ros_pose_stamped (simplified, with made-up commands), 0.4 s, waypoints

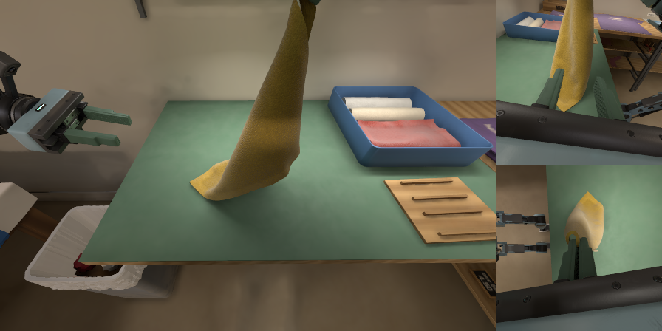R 519 -77 392, -8 46 -89, 99 17 0, 2. L 497 239 207, 0 -98 -21, -99 2 -12, 43. Base. Head 0 48. Camera 221 0 414, 67 0 -74, 0 -100 0
right_pose: {position: {x: 0.5194, y: -0.0768, z: 0.3925}, orientation: {x: -0.625, y: -0.743, z: -0.155, w: 0.182}}
right_gripper: {position: 0.0024}
left_pose: {position: {x: 0.4974, y: 0.2392, z: 0.2071}, orientation: {x: 0.516, y: -0.580, z: 0.472, w: 0.417}}
left_gripper: {position: 0.0433}
base: {forward: 0.0000, left: 0.0000, turn_left: 0.000}
head: {pan: 0.000, tilt: 0.837}

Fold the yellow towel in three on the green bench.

right_pose: {position: {x: 0.5109, y: -0.0892, z: 0.4402}, orientation: {x: -0.654, y: -0.710, z: -0.176, w: 0.191}}
right_gripper: {position: 0.0014}
left_pose: {position: {x: 0.4929, y: 0.2171, z: 0.2174}, orientation: {x: 0.519, y: -0.546, z: 0.477, w: 0.453}}
base: {forward: 0.0001, left: -0.0002, turn_left: 0.000}
